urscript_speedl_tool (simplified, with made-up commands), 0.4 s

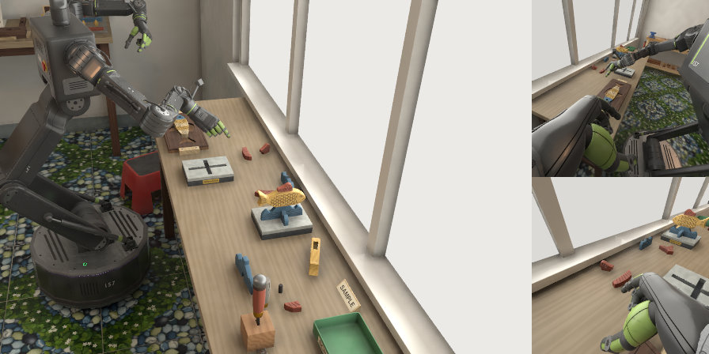R -142 1037 1963, 41 82 40, 71 -1 -70, 58, tips 15 -3 124, 15 96 126, 6 44 74, -10 40 66, -22 40 59. L -553 855 2378, -41 70 -58, -81 1 58, 43, tips 15 -7 124, 15 -87 125, 6 -43 74, -10 -40 66, -21 -39 59. Base. Camera 1105, 2 54 84, 100 -4 0

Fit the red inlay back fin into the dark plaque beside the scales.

right: speedl(in_tool([0.000, 0.225, 0.029, -0.54, 0.04, 0.77]), a=5)
right: rq_move(102)
right: set_thumb([0.000, 0.000, 0.000])
right: set_index([0.000, 0.000, 0.000])
right: set_middle([0.000, 0.000, 0.000])
right: set_ring([0.000, 0.000, 0.000])
right: set_little([0.000, 0.000, 0.000])
left: speedl(in_tool([0.000, 0.000, 0.000, 0.00, 0.00, 0.00]), a=5)
left: rq_move(141)
left: set_thumb([0.000, 0.000, 0.000])
left: set_index([0.000, 0.000, 0.000])
left: set_middle([0.000, 0.000, 0.000])
left: set_ring([0.000, 0.000, 0.000])
left: set_little([0.000, 0.000, 0.000])
set_base([0.000, 0.000, 0.000])
